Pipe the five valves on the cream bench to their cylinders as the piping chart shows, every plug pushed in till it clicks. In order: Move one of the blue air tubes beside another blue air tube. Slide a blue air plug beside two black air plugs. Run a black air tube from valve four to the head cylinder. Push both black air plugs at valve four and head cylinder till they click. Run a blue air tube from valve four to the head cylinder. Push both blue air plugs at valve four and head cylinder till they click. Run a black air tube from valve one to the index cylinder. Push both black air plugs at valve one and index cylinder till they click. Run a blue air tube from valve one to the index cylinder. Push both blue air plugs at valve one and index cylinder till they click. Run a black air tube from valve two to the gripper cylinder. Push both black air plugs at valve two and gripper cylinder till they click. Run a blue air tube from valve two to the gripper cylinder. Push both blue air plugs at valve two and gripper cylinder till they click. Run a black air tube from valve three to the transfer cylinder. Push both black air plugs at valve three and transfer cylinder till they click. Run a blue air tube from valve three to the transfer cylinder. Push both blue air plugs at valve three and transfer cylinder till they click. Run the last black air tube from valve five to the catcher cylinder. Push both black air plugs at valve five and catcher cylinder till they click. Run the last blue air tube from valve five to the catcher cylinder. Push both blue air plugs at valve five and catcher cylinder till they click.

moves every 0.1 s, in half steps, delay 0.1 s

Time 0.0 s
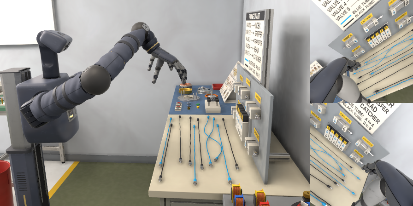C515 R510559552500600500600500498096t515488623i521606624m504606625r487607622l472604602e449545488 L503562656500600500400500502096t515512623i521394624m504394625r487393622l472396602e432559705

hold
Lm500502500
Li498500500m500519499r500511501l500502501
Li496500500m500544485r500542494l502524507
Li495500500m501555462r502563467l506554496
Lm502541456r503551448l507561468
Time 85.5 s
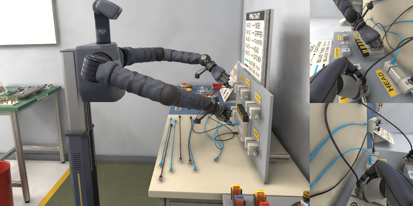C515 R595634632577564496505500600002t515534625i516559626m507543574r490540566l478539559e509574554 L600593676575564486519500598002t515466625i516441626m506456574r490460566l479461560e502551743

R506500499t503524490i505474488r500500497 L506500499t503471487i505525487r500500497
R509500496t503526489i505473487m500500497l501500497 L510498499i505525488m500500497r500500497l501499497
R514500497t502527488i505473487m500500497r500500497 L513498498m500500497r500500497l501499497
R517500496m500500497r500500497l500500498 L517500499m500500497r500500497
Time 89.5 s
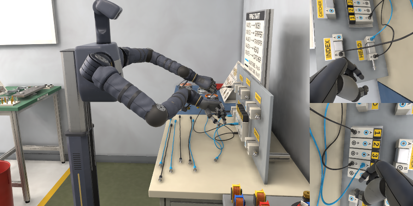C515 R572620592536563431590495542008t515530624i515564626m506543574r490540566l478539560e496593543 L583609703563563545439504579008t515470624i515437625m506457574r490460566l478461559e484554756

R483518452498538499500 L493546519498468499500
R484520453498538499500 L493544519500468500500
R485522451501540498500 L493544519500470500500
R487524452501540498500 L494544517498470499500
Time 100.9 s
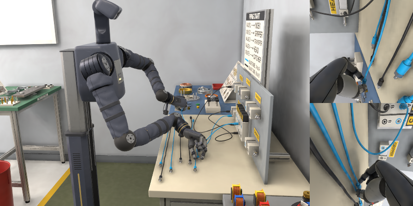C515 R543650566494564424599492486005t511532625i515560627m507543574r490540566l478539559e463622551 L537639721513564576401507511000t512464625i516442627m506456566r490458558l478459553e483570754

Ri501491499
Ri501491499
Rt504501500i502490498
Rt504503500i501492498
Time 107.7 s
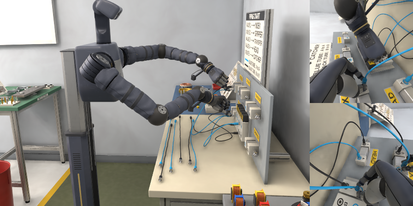C515 R592623635573562472537500593002t507529625i517549625m507545565r490542558l478541553e497599566 L594592657575566491512500599000t513464625i516442627m507456566r490458559l479459553e506547739

R509500505501516503500 L506500501501494503500
R510500504501510503500t505512497m500500501 L509500501501496503500
R510500499500504500500t505511498i501496499 L510500499
R509500496 L509500496
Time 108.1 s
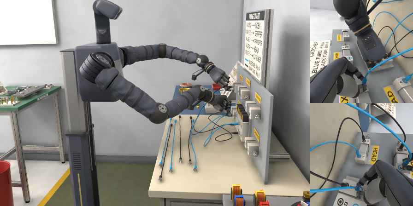C515 R593623635569564466544500590002t507529624i517548625m507545566r490542558l478541553e498599570 L595593657574567493509500600000t513464625i515442627m507456566r490458559l479459553e507546738

R507498497 L508500498
Ri501494498
R503500499
hold
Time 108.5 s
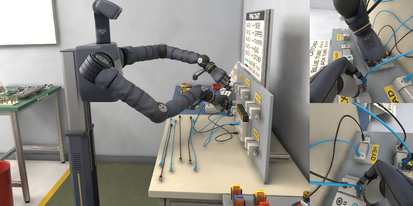C515 R594622635569563465545500590002t508530624i518550625m507545566r490542558l478541553e498598571 L596593657574567493509500600000t513464625i515442627m507456566r490458559l479459553e508546737

hold
Rt503512497i500491497m500500499
Rt503513497i501490496r500500499l501500499
Rt503514496i502489495m500500498
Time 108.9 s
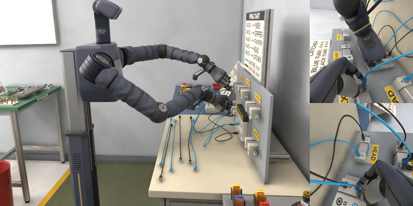C515 R594622635569563465545500590002t508530624i517550625m507545566r490542558l478541553e498598571 L596593657574567493509500600000t513463625i515442627m507456566r490458559l479459553e508546737

Rt502515496i502487495m500500498r500501498l500500498 L503500499
Rt504512498i501491497
Rt505509498i501493497
Ri501494498m500500501r500500501l501500501
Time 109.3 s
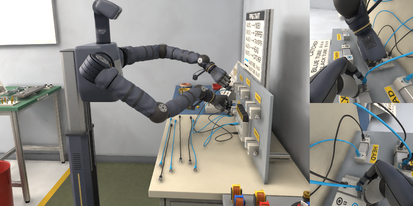C515 R594622635569563465545500589001t506531624i517549625m507545564r490543556l478541551e498598571 L596593657574567493509500600000t513463625i515442627m507456566r490458559l479459553e508546737

Rt506510498 L501502498t501489497i502511497
Rm500500502r500499502l501500502
Rt505511498 Lt501490497r500500499
hold
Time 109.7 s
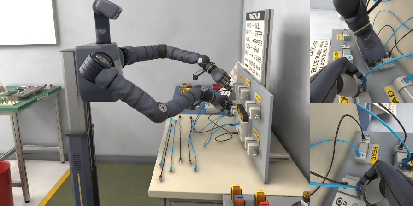C515 R594622635569563465545500590002t507530624i517549625m507545565r490542558l479541553e498598571 L596593657574567493509500600000t513463625i516441627m507456566r490458559l479459553e508546737

Rt505510498 Lt501489496i502512496
L506500499t501484494i502517494
L508502498t501482494i502518494m500500498r500500499l500500499
L514502499t501480493i503519493m500499498r500499498l500499498
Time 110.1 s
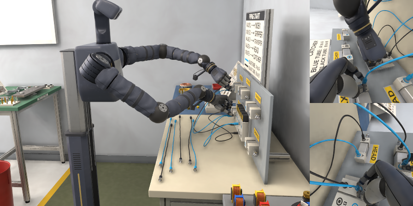C515 R594622635569563465545500590002t508530624i517550625m507545566r490542558l479541553e498598571 L597593656574567493509500600000t513464625i516442627m507456566r490458558l479459553e508547737

L520504498t502478491i504522491m500499498
L517502499t503475490i505525490
Lt503472488i505527488m500500499
L512504500t503470486i505530486
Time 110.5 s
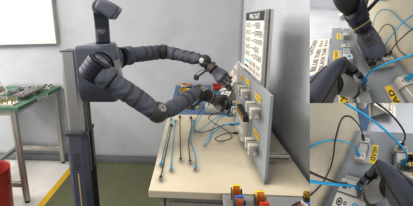C515 R594622635570563465545500590002t508530624i517550625m507545566r490542558l479541553e498598571 L598593656574567493509500600000t513463625i516443627m507455563r490457556l478458551e509547736

Lt504467485i507533484
Rt504511498i501493498 Lt504468485
R506502499t504512497i501492497
R508502498m500500499r500500499l500500499e509488494
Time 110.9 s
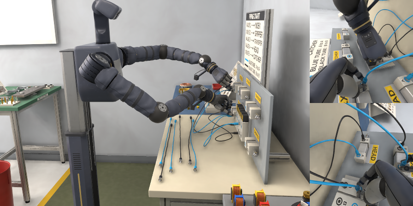C515 R594622635570563465545500590002t508530624i517550625m507545566r490542558l479541553e498598571 L598593656574567493509500600000t513463625i516443627m507455563r490457556l478458551e509548736

R515504498i502491497e514480492
R522504495t504512497i502490496r500501498e515478495
R520502494t503514497i502488496m500500499
Rt502516496i501488495m500500498l500501499
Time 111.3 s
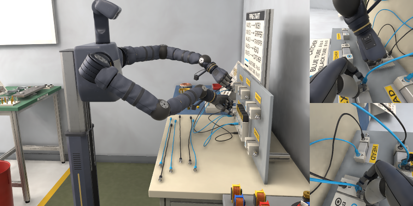C515 R596622635569563465545500589002t508530624i518549625m507545565r490543557l478541552e500595570 L598593656574567493509500600000t513463625i516443627m507455563r490457556l478458551e509548736

Rt502519495i502487495
Rt502521494i503486494
R510504495t503520494i502486494r500500499
Ri499488494
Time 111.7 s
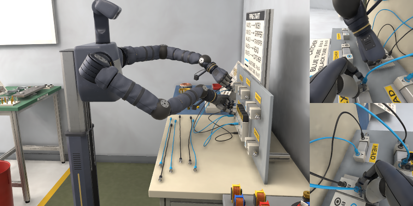C515 R596622635569563466545500590000t503537622i519546624m507545563r490543557l478542551e501594570 L598593656574567493509500600000t513463624i516443627m507455563r490457556l478458551e509547736

Rt513513497i503486493
hold
R505504489499498502500 Lt503474489i505527488
R501504487499486502500t508500501i501496498m500500502r500500502l501499501 L510504499499502497500t501490497i502511497
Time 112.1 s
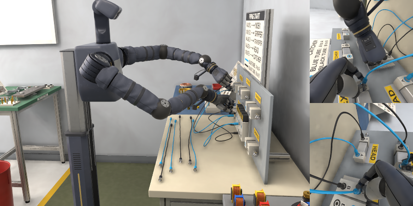C515 R597622635570563466544500590000t508548620i518542622m507545563r490543556l478542551e501594571 L598593656574567493510500600000t513463624i516443627m507455563r490457556l478458551e509547736

R496504483499472502500t507491503i498509502m500499506r500497503l500499503 L507504500499506497500t500501500i500499500
R494502480499466502500t507484504i497519503m500499511r500498506l501497506 L504504500499508497500t500502500i499498500
R492502479499464502500t506483505i497519503l501498507 L503504499500508496500t500503500i499497500
R492502479499462502500t506483505i497516503r500500503 L498504499500508496500t499504500i499497500
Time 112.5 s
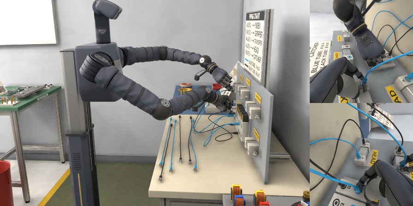C515 R596622634575563480525500597000t508546619i518549623m507543571r490540561l479540555e502593563 L598593656575565489514500599003t513465625i516440627m507455563r490457556l478458551e509549736

R491508480501464503500t507485505r500500502l500500502 L496502500499508497500t501506499i499494498m500500503r500502504l500500502
R496510483501478503500t508484505r500500502l500500501 Lt502506499i500496498m500501507r500501504l500501503
Rt510484504r500500502 Lt502501500i500498499m500501504r500503505
Rt503495501r500500502 Li500501500m500501506r500501506l501502505
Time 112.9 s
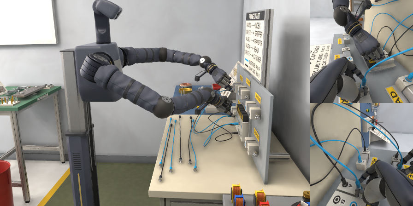C515 R595622632577564496505500600008t515530625i515562626m507544574r490541564l479539559e503587553 L598593656575564486518500598011t514471624i515436625m507456568r490458560l478459553e508552737

Rt499502499r500500502 Lm500500505l500501503
Lm499500505l500500503
Rt498504499 Lr500500502l500500502
hold
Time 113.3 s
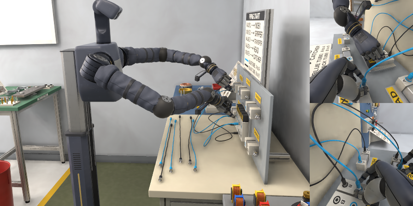C515 R595622632577564496505500600008t516529625i515562626m507544574r490540566l479539559e503587553 L598593656575564486518500598008t515470625i515437625m506456573r490460565l478460557e508552737

L498500499m500500501
hold
Ll501501501
hold
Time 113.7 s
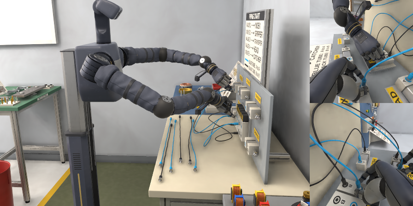C515 R595622632577564496505500600007t515531624i515562626m507544574r490540566l479539559e503587553 L597593656575564486518500598008t515470625i515437625m506456574r490460566l478460559e508552737

hold
R497500498500498500500t500504500i501494500 Lt500494500i500505500
L503498499502502501500
R497500498t500504500i501493500 Li501505500
R498500499502500501500t500504500i500498499 Lt500499500i501506500
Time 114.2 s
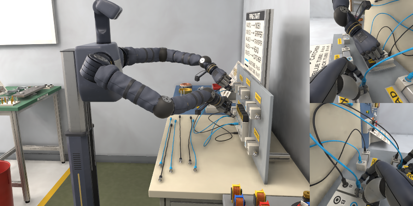C515 R594622632577564496504500600003t515533624i516559626m507544574r490540566l479539559e503587553 L598593656575564486519500598003t515466625i516440626m506456574r490460566l479461560e508552737

Rt501509497i502488496m500500499r500500499l500500499 Lt501489497i502510497m500500499r500500499l500500499
Rt502519492i504478490m500500497r500500497l500500498 Lt502479492i503520492m500500497r500500497l500500498
R503500499t503527488i506470486l501500497 L504500500t503470486i505526486l501500497
R507498500m500500497r500500497 L507500500t503471487m500500497r500500497
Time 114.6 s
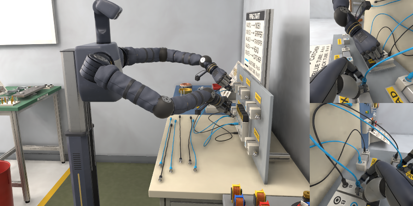C515 R594622632576564497504499600000t515535624i516557626m507544573r490540565l479539558e503587552 L598593656575565486519500598000t515465625i516443626m506456573r490460565l479461559e508552737

R511498497m500500497r500500497l501501497 L513498498t503471487i506527486m500500497r500500497l501500497
R517500496m500500497 L515498498m500500497
R520500494m500500497r500500497l500500498 L520500498m500500497r500500497l500500498
R523502493m500500497r500500497l500500498 L524502499m500500497r500500497l500500498
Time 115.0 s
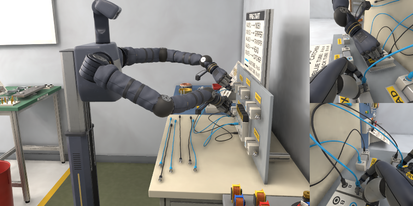C515 R595622632576565497504500600000t516536624i516556626m507544569r490540561l479540555e504586553 L598593656575565486519500598000t516464624i516443625m506456569r491460561l480461555e509552736

R527502491 L529502499
R530504490m500500497r500501498l500501498 L531502500t500472488m500500497r499499497l500499498
R531504488 L532504498
R531506488 L529502499m500500497
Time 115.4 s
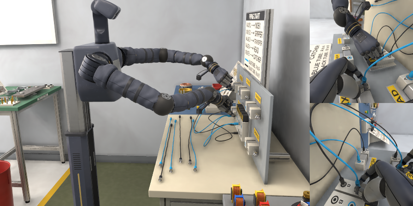C515 R596621632576565498504499600000t519536624i516556626m507544566r491541558l479540553e505585555 L600593656575565485520500598000t518463624i516443625m506456566r491460558l479461553e510553734

Rt498526489m500501498r499501499l500501499 L531502500499498497500t501472487r500499499l500499499
R522506490 L528502501
R513508494 L516504500e498494503
R503508495t496525489r500501499 L504504500m500499499r500499499l500499499e495490509
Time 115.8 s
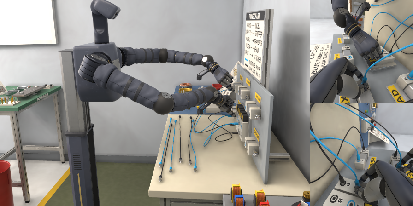C515 R597621632576565498504499600000t520536624i516556626m507545563r490542557l478541551e505584555 L600593656575565485520500598000t519463624i516443625m506456564r490459557l479459551e510553734

R496508495 L498504499e491494511
R493506496 L494502499e492498509
R495504497 L494502499e498496503
Ri506471485
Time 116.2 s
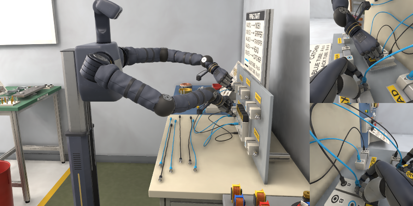C515 R596622632577564497504499600000t517537624i516556626m507545563r490543556l478541551e504585553 L600593656575564486519500598000t517464624i516443625m506455563r490458556l478458551e509552736

hold
hold
Rt500513496i503484494 L497500498t501485495i502514495
R498500496t500501500i500500501 L497498498t501500500i500501500
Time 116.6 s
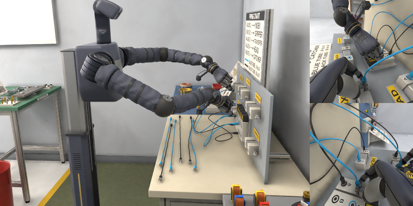C515 R596622632577564497504499600000t516537624i516556626m507545563r490543556l478541551e504586553 L599593656575564486519500598000t517464624i516443625m506455563r490458556l478458551e509551736

R490488496500502500500t500499500i500502500 L490486501500498500500t500502500i500499500
R482474496500504500500t500497500i500502499 L480472506500494500500t500502500i500498500
R467460489500514500500t500495500i499504499 L466458517500482500500t500503499i500497499
R458454477500526500500t500495500i499509499m500500502r500499502l500499501 L456458529500472500500t499504500i499496500m500500502r500501502l500501501
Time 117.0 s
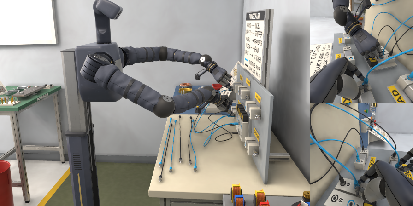C515 R594619631576564496506499600001t516536624i516558627m507545563r490543556l478541551e503586552 L598590657576564487517500599003t517466624i516442625m506455563r490458556l478458551e508549738

R453460462501534498500t499497500i499505499m500497504r500499504l500499504 L452472541498466499500m500502504r500501504l500501503
R451474449501536498500i500501499m500500505l500499503 L449492549498464499500i500498500m500501508r500501507l501502506
R448490443501536498500m500498505r500499506l501499506 L453508551498462499500t499501500i500499500m500501504r500501506
R448500440501538498500m499500507r500499505 L456518553498462499500m500500502l500500502
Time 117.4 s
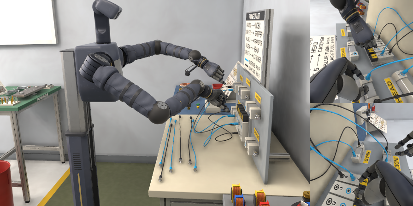C515 R584611623574564480527498596007t515531624i515564625m507543567r490541560l478540554e498592546 L588585666577564505494500600008t516469624i515437625m506456567r490459560l478460554e499541746

R447510437501538498500r500499505 L456526553498460499500t499500500m500500502r500500502l500500502
R449514438498538499500m499501504r500500502l500500502 L456528553498460499500r500500502l500501502
R449518438498538499500m500501502r500500501e464528483 L457532551498462499500l501501503
R449518438501538498500 L459538548498462499500m500500502r500500502
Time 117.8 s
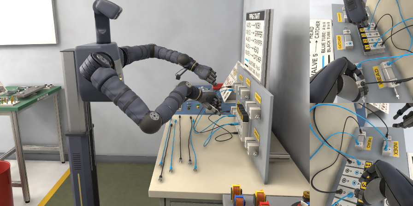C515 R573613609567563461552497585008t515531624i515564625m506543573r490540565l479540559e489600541 L578590678573563525466502594008t515470624i515437625m507457571r490460564l478461558e490547753

R449522438500538500500 L462544547498460499500m500500502
R450522439500538500500 L463546545499460497500m500500502
R453522439500538500500 L465550542499462497500m500500502
R452524437500538500500 L468554541498462499500
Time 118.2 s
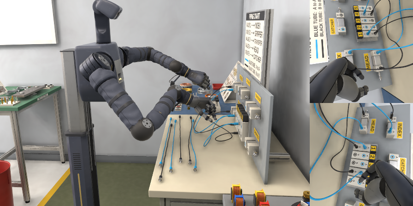C515 R560617594553563443576495565008t515531624i515564625m506544574r490540566l479540559e479607537 L568600690563563546438504578008t515470624i515437625m507457573r490460566l479461559e485553756

R450526439500536500500 L470556538500462500500e511518493
R453526439500536500500 L471558536500462500500
R454528437500538500500 L474558535498462499500
R453530439500538500500e469512490 L473562537498462499500
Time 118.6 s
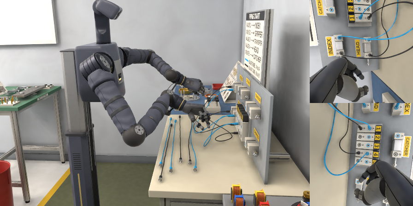C515 R551621582538564433589494545008t515531624i515564625m506544574r490540566l479540559e472611536 L562610698550563559421505561008t515470624i515437625m507457574r490460566l479461559e486557755

R454534441498538499500 L474562535500462500500
R457536441498538499500 L475562536500462500500
R458542442500538500500 L477564533500462500500
R461546445502536501500 L478566531500462500500
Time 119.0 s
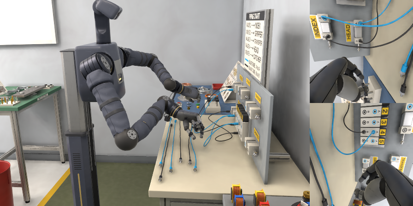C515 R540628568519564425598492519008t515531624i515564625m506544574r490540566l479540559e465614534 L556624707532564570407506536008t515470624i515437625m507457574r490460566l479461559e490563751

R467550454500534500500 L482566526498462499500e525536471
R475550464500530500500 L487562520498466499500
R484544476500520500500 L494552513500478500500
R491536488 L496540507500490500500
